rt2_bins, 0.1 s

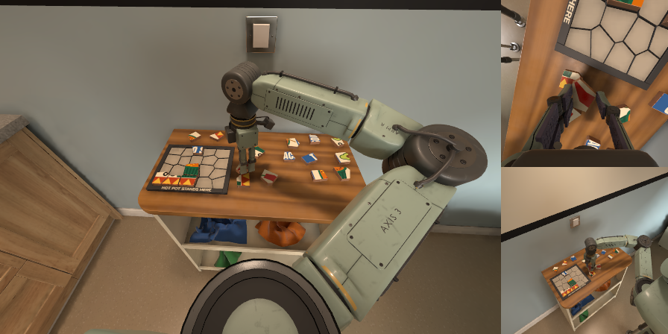R 629 73 916, 0 0 -100, 90 44 0, 40. Base. Camera 234 9 1341, 66 8 -75, 12 -99 0

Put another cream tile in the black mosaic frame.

0 126 146 127 127 128 129 180 128 128 128
